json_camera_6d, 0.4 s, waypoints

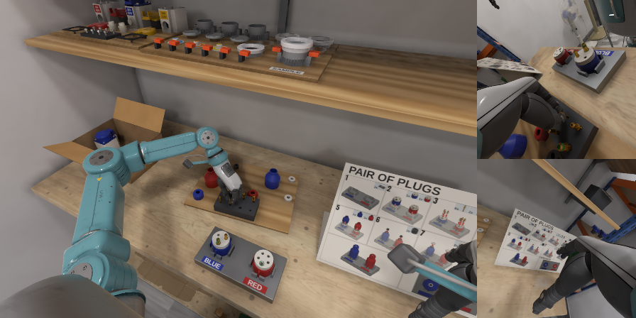R 266 170 303, 1 66 75, 80 -46 39, 96, tips 15 -12 123, 21 106 124, 4 106 125. L -27 134 766, 0 76 65, -77 -41 49, 0, tips 15 -37 124, 16 -55 125, 7 -44 70. Base. Camera 668, 0 -76 -65
{"right": {"position": [0.266, 0.170, 0.303], "rotation": [-0.603, -0.594, 0.533, 0.797, -0.459, 0.392], "gripper": 0.096, "thumb": [0.015, -0.012, 0.123], "index": [0.021, 0.106, 0.124], "middle": [0.004, 0.106, 0.125]}, "left": {"position": [-0.027, 0.134, 0.766], "rotation": [-0.640, 0.497, -0.587, -0.769, -0.414, 0.487], "gripper": 0.000, "thumb": [0.015, -0.037, 0.124], "index": [0.016, -0.055, 0.125], "middle": [0.007, -0.044, 0.070]}, "base": [0.000, 0.000, 0.000]}

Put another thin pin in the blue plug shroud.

{"right": {"position": [0.266, 0.170, 0.304], "rotation": [-0.603, -0.594, 0.533, 0.797, -0.459, 0.392], "gripper": 0.096, "thumb": [0.015, -0.012, 0.123], "index": [0.021, 0.106, 0.124], "middle": [0.004, 0.106, 0.125]}, "left": {"position": [-0.027, 0.122, 0.755], "rotation": [-0.640, 0.497, -0.586, -0.769, -0.414, 0.487], "gripper": 0.000, "thumb": [0.016, -0.047, 0.121], "index": [0.018, -0.045, 0.121], "middle": [0.007, -0.044, 0.065]}, "base": [0.000, 0.000, 0.000]}
